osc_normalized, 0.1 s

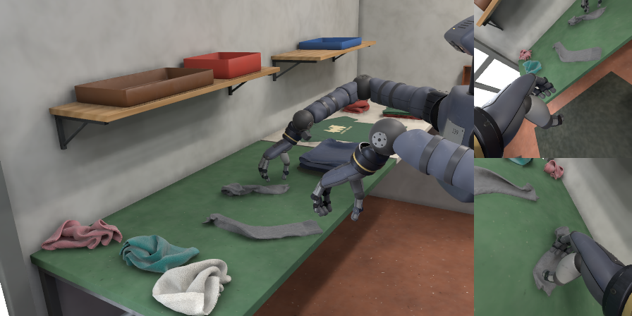R 606 -265 64, 1 0 -100, 97 23 1, 43, tips 15 18 124, 21 76 125, 4 75 125, -13 76 122, -28 79 110. L 459 289 193, 0 0 -100, -82 58 0, 52, tips 15 -13 124, 21 -80 125, 4 -80 125, -13 -81 122, -27 -83 109. Base. Camera 601 1229 647, 9 -94 -32, -100 -7 -5

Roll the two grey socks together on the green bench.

[-0.039, -0.056, -0.058, 0.001, -0.003, 0.005, 0.10, 0.000, 0.000, 0.000, 0.000, 0.000, 0.000, 0.000, 0.000, 0.000, 0.000, 0.000, 0.000, 0.000, 0.000, 0.000, 0.000, 0.000, 0.000, 0.000, 0.000, 0.000, -0.08, 0.000, 0.000, 0.000, 0.000, 0.000, 0.000, 0.000, 0.000, 0.000, 0.000, 0.000, 0.000, 0.000, 0.000, 0.000, 0.000, 0.000, 0.000]
